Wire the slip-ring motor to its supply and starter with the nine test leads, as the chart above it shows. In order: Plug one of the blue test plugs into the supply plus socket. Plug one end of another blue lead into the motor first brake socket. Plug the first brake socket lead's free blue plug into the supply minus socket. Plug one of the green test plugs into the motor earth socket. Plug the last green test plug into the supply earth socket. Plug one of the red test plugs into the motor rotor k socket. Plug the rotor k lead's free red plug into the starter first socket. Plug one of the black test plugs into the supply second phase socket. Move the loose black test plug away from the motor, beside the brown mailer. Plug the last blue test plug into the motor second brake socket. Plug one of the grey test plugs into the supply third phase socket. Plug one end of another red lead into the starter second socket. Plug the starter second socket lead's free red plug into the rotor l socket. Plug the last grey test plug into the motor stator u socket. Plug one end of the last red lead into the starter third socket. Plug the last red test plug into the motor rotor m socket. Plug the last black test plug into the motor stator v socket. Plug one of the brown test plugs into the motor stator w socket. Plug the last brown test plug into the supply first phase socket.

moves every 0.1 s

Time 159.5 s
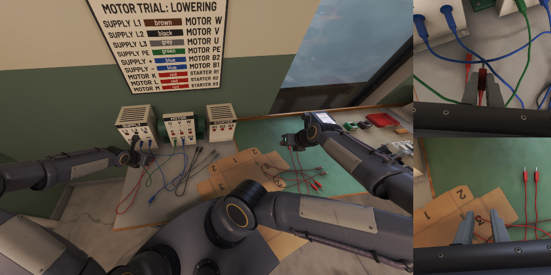C552 R594637345502588547600500495024e584557246 L423665342514588545595500470011e397558263 E469552

L534471516500486500500e545476510
L540479521500484500500
L542484523500483500500
L542485523500483500500
L538490524500484500500
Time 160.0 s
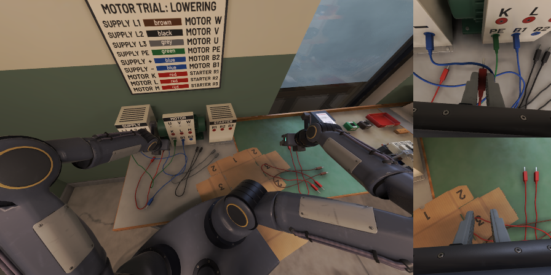C552 R594637345502588547600500495024e584557246 L445654353500589546600500501011e424549270 E469552

L534496526500486500500
L521507527501491500500
L506514525501496500500
L497511519
L497503512
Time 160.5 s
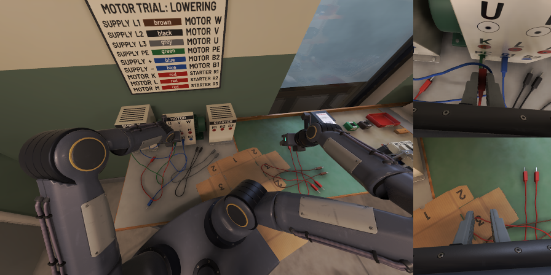C552 R594637345502588547600500495024e584556245 L452657365494588546599500513011e437555281 E469552

L499500505
L500499502
L500499500
hold
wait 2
L500500495498500500500
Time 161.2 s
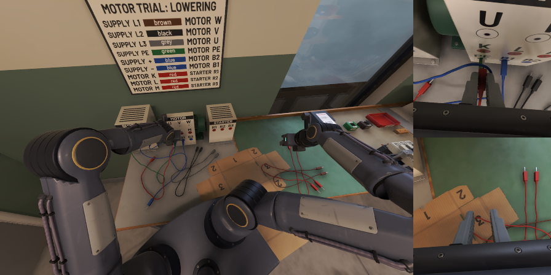C552 R594637345502588547600500495024e584557245 L452658367494588547599500512011e437557282 E469552

L500501490496500499500
L500504482492500498500
L499506473488500498500
L500508466484500498500
L501509463482500498500
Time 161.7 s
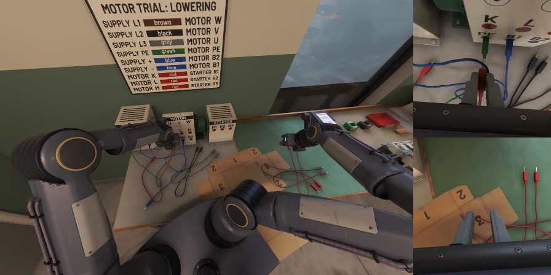C552 R594637345502588547600500495024e584557245 L452660359496594534599500512011e431557281 E469552

L501509464483500498500
L501507469485500498500
L500504478489500498500
L500502487494500499500
L500501493
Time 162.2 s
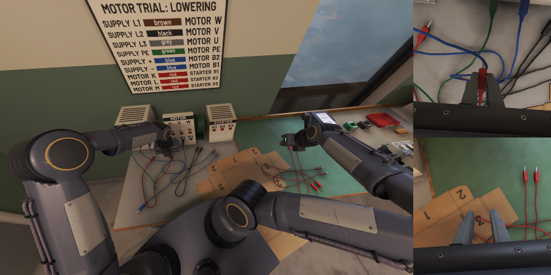C552 R594637345502588547600500495024e584557245 L453664344499600509599500512011e427558281 E469552

L500500496499500500500
hold
hold
hold
L499499497499500500500
L497499494496500499500
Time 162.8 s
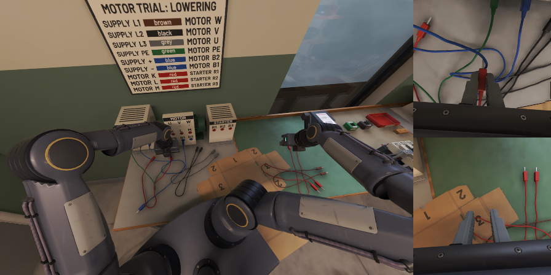C552 R594637345502588547600500495024e584557245 L453664343499600506599500512011e427558281 E469552

L495499488492500499500
L493498483489500498500
L492497482488500498500
L492497482489500498500
L495498486492500499500
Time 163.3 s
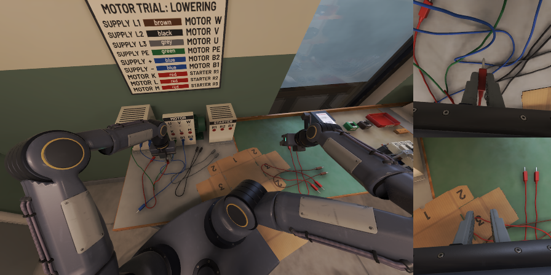C552 R594637345502588547600500495024e584557245 L450663336502599490599500512011e423560282 E469552

L497498492495500500500
L498499496497500500500
hold
hold
hold
L501498500502500500500
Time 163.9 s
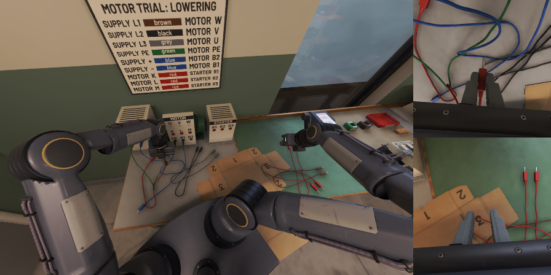C552 R594637345502588547600500495024e584557245 L448663333502599483599500512011e423561283 E469552

L501496504505500501500
L502493509509500501500
L502491513513500502500
L503489517517500502500
L504487520519500502500
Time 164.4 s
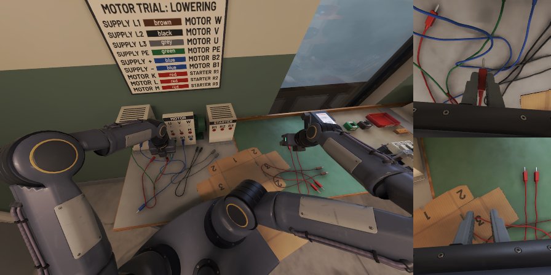C552 R594637345502588547600500495024e584557245 L450659339500600502599500512011e425556279 E469552

L504486521520500503500
L504487522520500503500
L504491527519500502500
L503497533518500502500e515501505
L502504539515500502500
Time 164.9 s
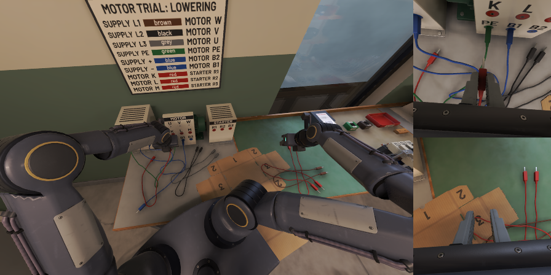C552 R594637345502588547600500495024e584557246 L452655354496593536599500512011e431551275 E469552

L501509538512500502500
L500508528507500501500
L499504516
L497501507
L498499502
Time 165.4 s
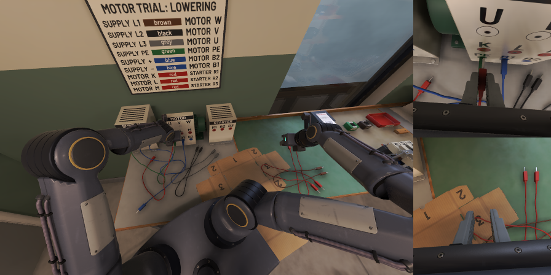C552 R594637345502588547600500495024e584557245 L452658367494589546599500512011e436557282 E469552

L500499500
hold
hold
hold
L499499502501500500500
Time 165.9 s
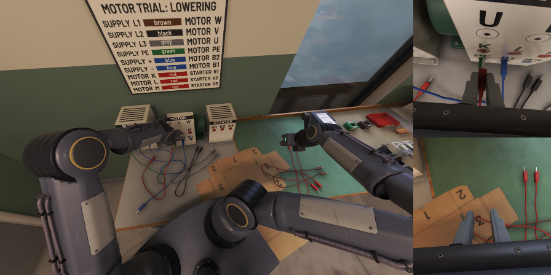C552 R594637345502588547600500495024e584557245 L452658367494588546599500512011e436557282 E469552

L498499505
L498499507
L498499508
L498499510
L498499512
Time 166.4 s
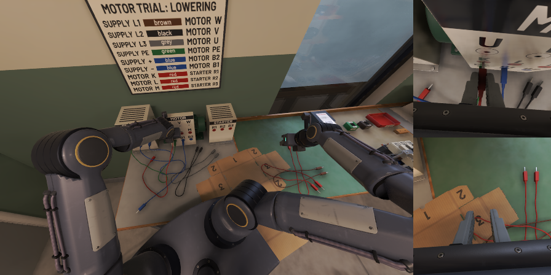C552 R594637345502588547600500495024e584557245 L451658372494588547599500512011e435559284 E469552

L498499513
L498499514
L497499516
L497499516
L497499517
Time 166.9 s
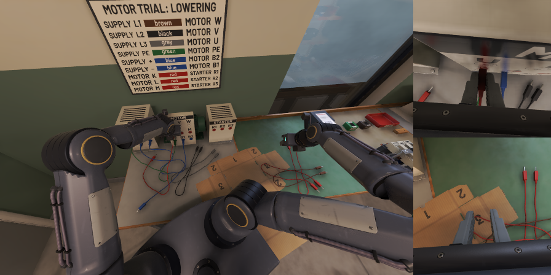C552 R594637346502588547600500495024e584557247 L451658376494590544599501512011e434563289 E469552

L497499516
L498499512
L498499507
L499499502
L500499499
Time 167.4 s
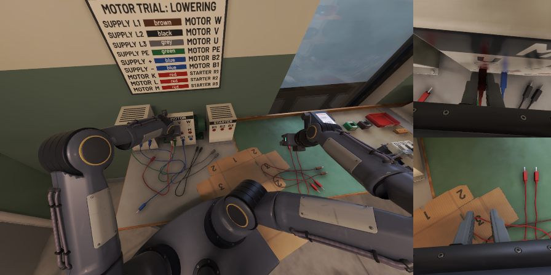C552 R594637346502588547600500495024e584557246 L451658375494589545599500512011e434562287 E469552

L500499498
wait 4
L500498498
hold
hold
L500498497500500500513
hold
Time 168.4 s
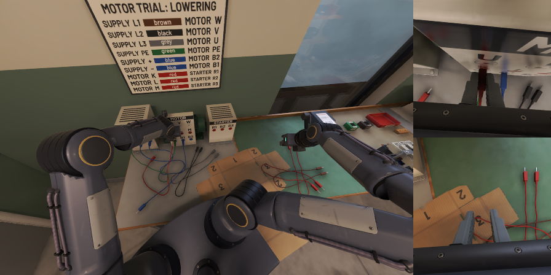C552 R594637345502589546600500495024e584557245 L451658374494588546599500512011e435561285 E469552

hold
hold
hold
hold
L500497498
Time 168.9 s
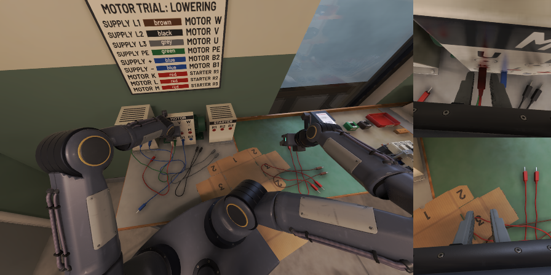C552 R594637345502588547600500495024e584557245 L451658374494588546599500512024e435561285 E469552

L500491496
L501481492
L501470488
L495468482500503500500
L484474475500507500500
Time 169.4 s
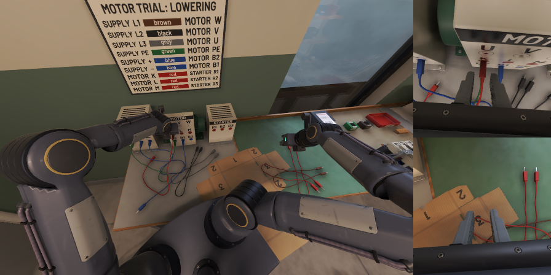C552 R594638345502588547600500495024e583557245 L450645368495588547600500509024e432554278 E469552

L472491470500511500500
L464508469500514500500
L460519469500516500500
L459522469500517500500
L458522468500517500500
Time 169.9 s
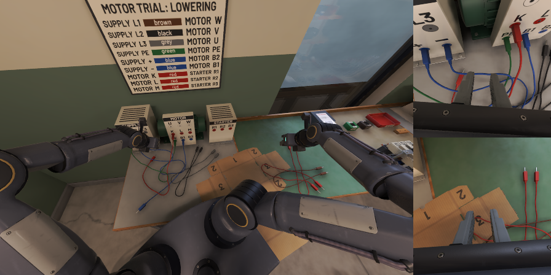C552 R594637345502588547600500495024e584557246 L431652352508588547598500482024e411552266 E469552

L459521469500517500500
L461526471500516500500
L465535476500514500500
L475544486500510500500
L487550499500505500500
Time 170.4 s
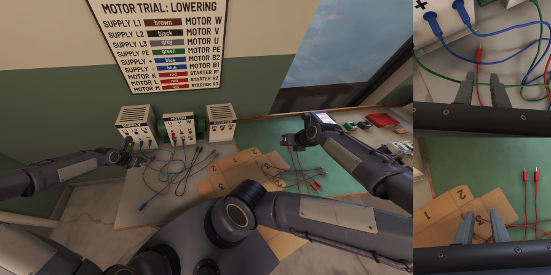C552 R594637345502588547600500495024e584557246 L414670342519588543591500459024e388565259 E469552

L498546512500502500500
L506536522e500530531
L510520524
L509509518
L505502510
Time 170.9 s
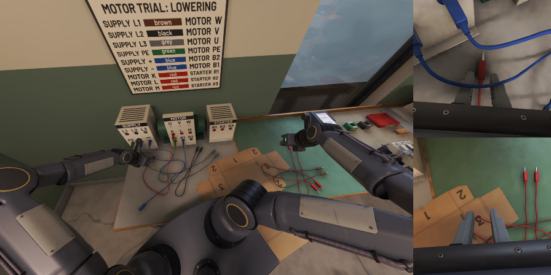C552 R594638345502588547600500495024e584557245 L417684351520588543591500458024e387578272 E469552

hold
L500498500500500500500
hold
L500499499
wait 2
L499500499
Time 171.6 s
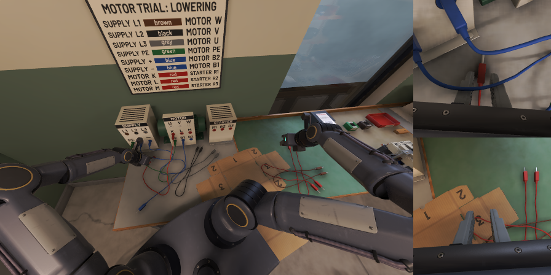C552 R594638345502588547600500495024e584557246 L417684352520588543591500458024e388578273 E469552

L499500500
hold
hold
hold
L503501502500500500497
L505504506500501500500
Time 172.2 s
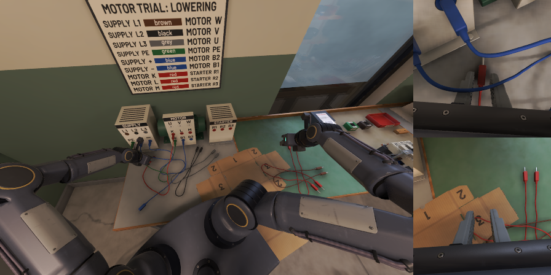C552 R594637345502588547600500495024e584557246 L418684353520588543591500458024e388579273 E469552

L504508505
L501509501
L500506499
hold
L500500499500500500479
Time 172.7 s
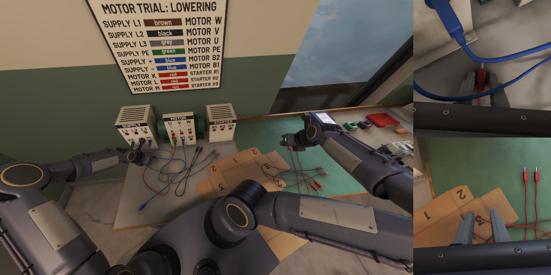C552 R594637345502588547600500495024e584557246 L419688354520588542590500457015e389582276 E469552

hold
hold
hold
L499499499
L499497497500501500500
L501494493500503500500
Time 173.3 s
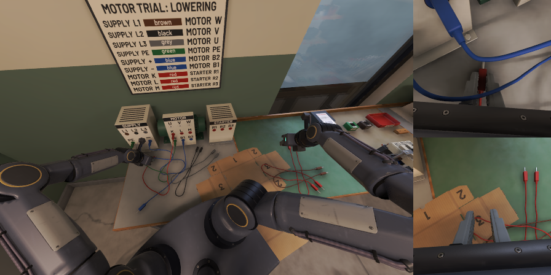C552 R594638345502588546600500495024e584557246 L418687354520588542590500457011e388581275 E469552

L505494487501508500500
L510495482500513500500
L512496478500516500500
L514495476500517500500
L512488479500513499500
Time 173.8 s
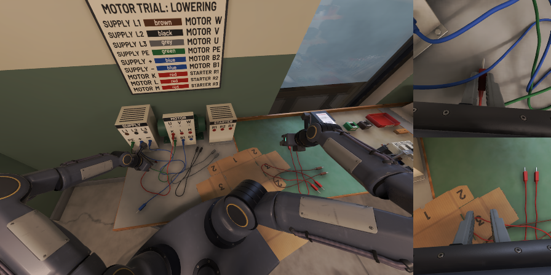C552 R594637345502588547600500495024e584557246 L424684344530588536576500435011e382582268 E469552

L509479484
L506468490500497500500
L504459494500490500500
L503461495500485500500
L502466495500482500500
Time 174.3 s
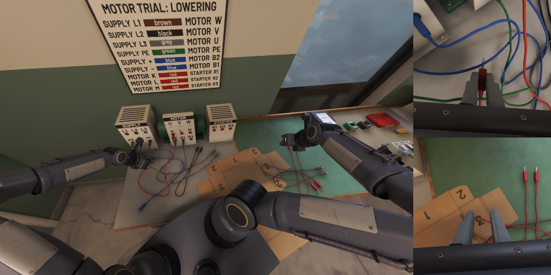C552 R594637345502588547600500495024e584557246 L426667340525588540584500446011e387568261 E469552

L501472495500483500500
L501477495500485500500
L501484496500489500500
L500490498500494500500
L500495498500497500500
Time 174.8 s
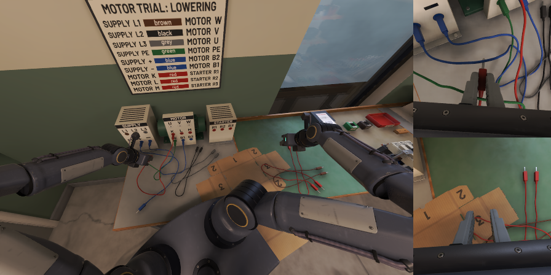C552 R594638345502588547600500495024e584557246 L427658338517588544593500464011e398554257 E469552

hold
hold
hold
hold
hold
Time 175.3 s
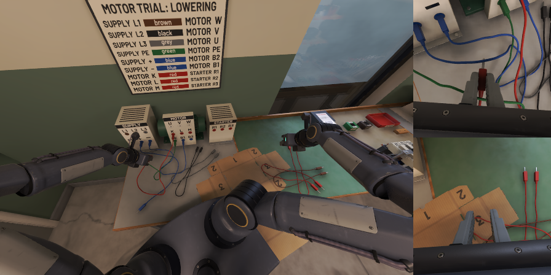C552 R594637345502588547600500495024e584557246 L427658338516588544594500465011e398554257 E469552

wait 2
L501499499500502500500
L502499498499504500500
L503499496499507500500
L504500493498510500500
L506499492498514501500
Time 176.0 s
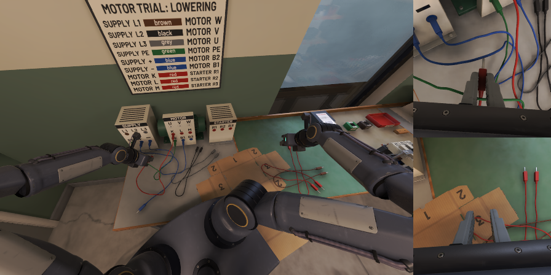C552 R594638345502588547600500495024e584557246 L428657337520589541590500456011e395556256 E469552

L507499492498516501500
L508499492498517502500
L508499491497518502500
L508499491497518502500e488513501
L509499491498516502500
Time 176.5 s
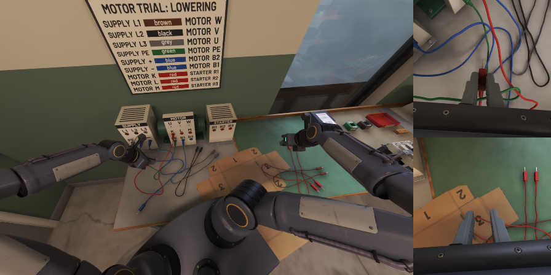C552 R594637345502588547600500495024e584557246 L432657333528592529572500430011e388562255 E469552

L519495491499513501500
L531491491501509499500
L539488491502503497500
L542486492503500496500
L540486493503499496500
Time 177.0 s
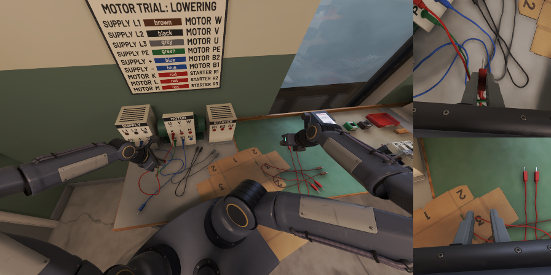C552 R594637345502588547600500495024e584557246 L446653329533591526562500421011e392559257 E469552

L534488494502499497500
L524491496502499498500
L514494497501499498500
L506497498
L502499499
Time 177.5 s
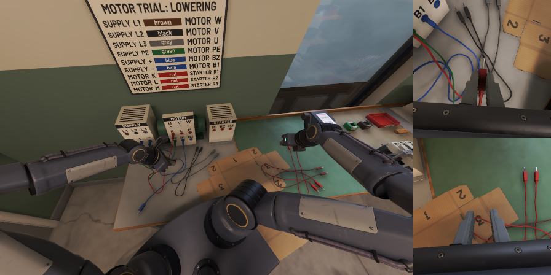C552 R594637345502588547600500495024e584557246 L460649327537588529563500422011e397555258 E469552

hold
hold
hold
hold
hold
